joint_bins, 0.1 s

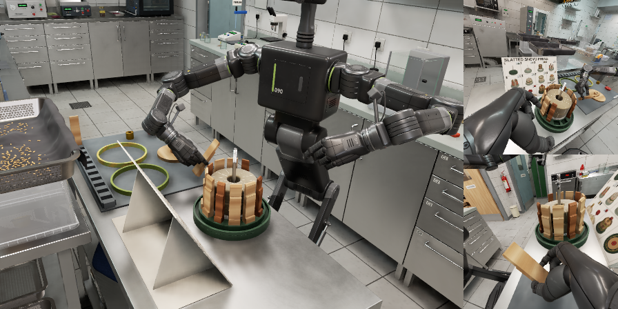R joints 59 47 -73 84 123 -75 -27, 373 -150 86, -67 22 -71, 38 92 -8, 16, tips 15 26 124, 15 69 125, 6 45 63, -10 42 56, -22 42 51. L joints 82 75 -74 86 137 -72 -8, 431 317 292, -35 -62 -70, -87 49 0, 43, tips 15 -7 124, 15 -86 125, 6 -44 74, -10 -40 66, -22 -39 59. Torso joints 368. Base. Camera 1310 689 741, -71 -54 -45, -62 78 5

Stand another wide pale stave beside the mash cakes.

124 128 130 123 136 125 128 1 128 128 128 128 128 128 128 128 128 128 128 128 128 128 128 128 128 128 128 128 128 128 113 128 128 128 128 128 128 128 128 128 128 128 128 128 128 128 128 128 128 128
